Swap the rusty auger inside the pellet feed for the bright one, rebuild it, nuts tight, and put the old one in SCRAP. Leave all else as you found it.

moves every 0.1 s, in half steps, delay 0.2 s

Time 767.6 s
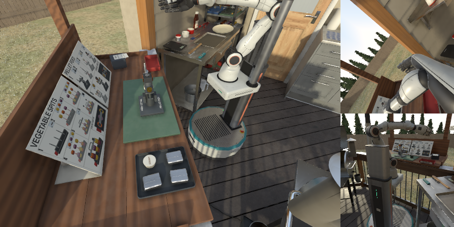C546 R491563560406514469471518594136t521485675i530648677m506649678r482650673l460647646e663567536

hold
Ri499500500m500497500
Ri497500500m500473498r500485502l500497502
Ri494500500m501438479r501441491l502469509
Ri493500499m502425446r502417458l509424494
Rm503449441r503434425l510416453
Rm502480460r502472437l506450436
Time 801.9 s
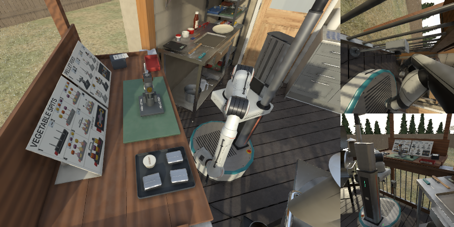C546 R569790412541577550423500564069t522505677i521629679m509562605r486557594l470556584e585641397

R502532506494496502500t500510500i500491500
R500518503t500508497i500490498
Rt500509491i500490493
Rt501510484i501489484
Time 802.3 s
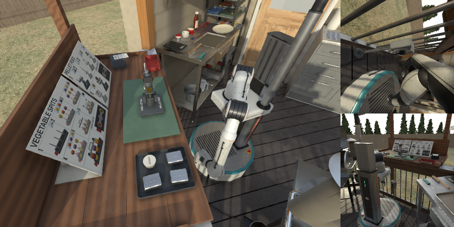C546 R569797413538579549421500562048t522519676i521616678m509562605r486557594l470556584e586646397

R501498502t500506488i502489481
Rt501503490i502490487
Rt502507493i501497495
R501502502t501505494i500497499
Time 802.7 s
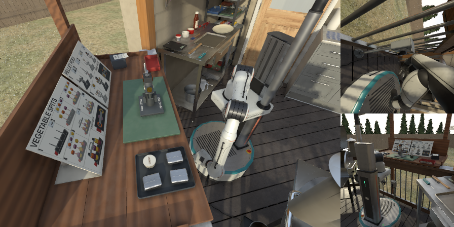C546 R569797413538579548421500562029t523530659i524598657m509562605r486557594l470556584e586645397

R501508502t500503497e500510500
R500514500e500516500
R500520500t500501500
R500526503t500502500e500528500
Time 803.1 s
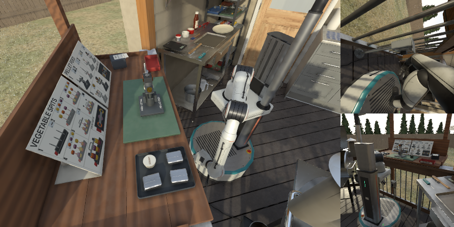C546 R569800412538579548421500562023t523534654i524597656m509562605r486557594l470556584e586648397

R500534503e500536500
R501540502e500542500
R500542500e502544499
R500548500e500550500
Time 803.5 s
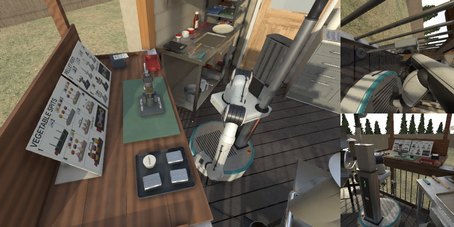C546 R569808413538579548421500562022t523536654i524597656m509562605r486557594l470556584e586655397

R501548502e500550500
R501544502e500546500
R500540503e500542500
R500532503e499532498
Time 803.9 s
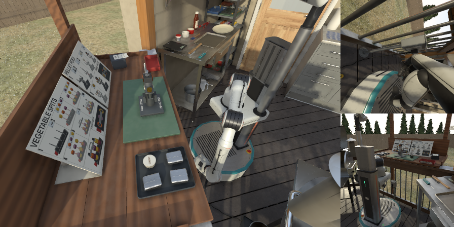C546 R569817412538579548421500562022t523536654i524597656m509562605r486557594l470556584e586666397

R500536500e500536500
R500540500e500542500
R501536502e500538500
R501536502e500538500
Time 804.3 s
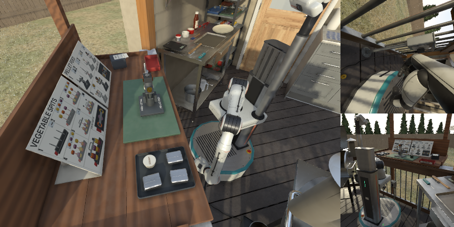C546 R569827413538579548421500562022t523536654i524597656m509562605r486557594l470556584e586674397

R500534500e500536500
R500534500e500536500
R500538500e500540500
R500538503e500540500
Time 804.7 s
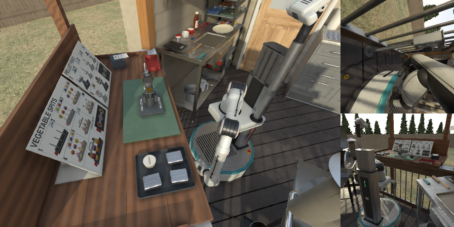C546 R569835412538579548421500562022t523536654i524597656m509562605r486557594l470556584e586682397

R501534502e502536499
R500540500e500542500
R500538500e500540500
R500536503e499538498
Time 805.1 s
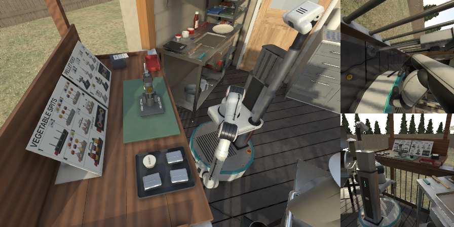C546 R569842412538579548421500562022t523536654i524597656m509562605r486557594l470556584e586691397

R500538500e500540497
R500544500e502546499
R500546500e502548499
R501546502e500548500
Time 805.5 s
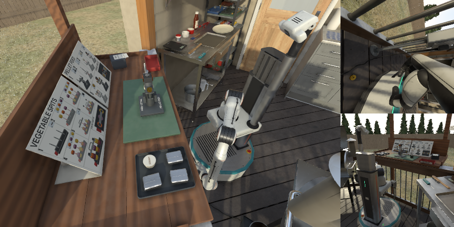C546 R569852412538579548421500562022t523536654i524597656m509562605r486557594l470556584e586700397

R501542502e500544500
R500534500e502538499
R500536500e499538498
R500542500e500544500
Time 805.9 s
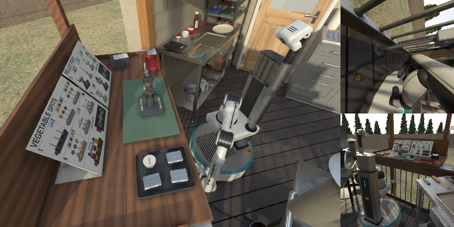C546 R569860413538579548421500562022t523536654i524597656m509562605r486557594l470556584e586709397

R501540502e500542500
R500536500e500538500
R498534501e499536498
R498540501e500542500
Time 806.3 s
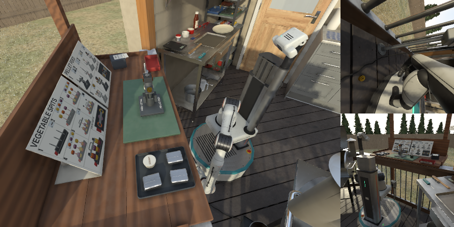C546 R569869413538579548421500562022t523536654i524597656m509562605r486557594l470556584e586718397

R501536502e500538500
R501530502e502532499
R500534500e500534500
R500540500e500542500
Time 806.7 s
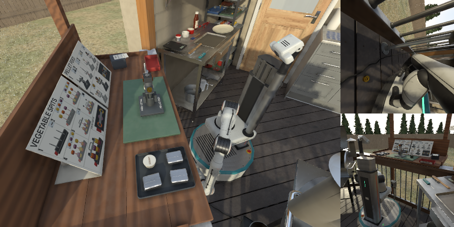C546 R569878413538579548421500562022t523536654i524597656m509562605r486557594l470556584e586725397

R500538500e502540499
R500540500e500542500
R500544500e500546500
R500542500e500544500
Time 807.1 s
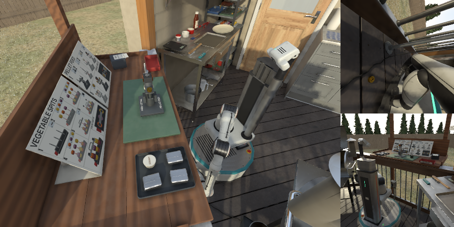C546 R569887413538579548421500562022t523536654i524597656m509562605r486557594l470556584e586734397

R500536500e500538500
R500530500e500532500
R500524500e500526497
R501518502e500518500
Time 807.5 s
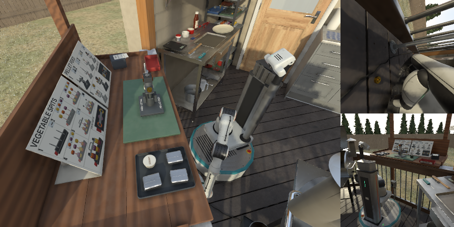C546 R569894413538579548421500562022t523536654i524597656m509562605r486557594l470556584e586743397

R500510500
hold
R500502500
hold
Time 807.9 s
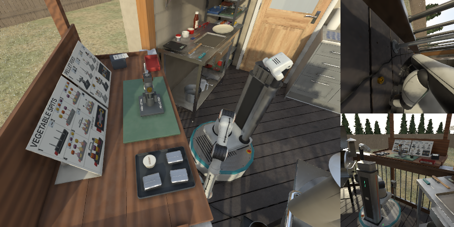C546 R569897413538579548421500562022t523536654i524597656m509562605r486557594l470556584e586745397

R500500500
hold
R500500500
R500514500
R502530499
R503538500
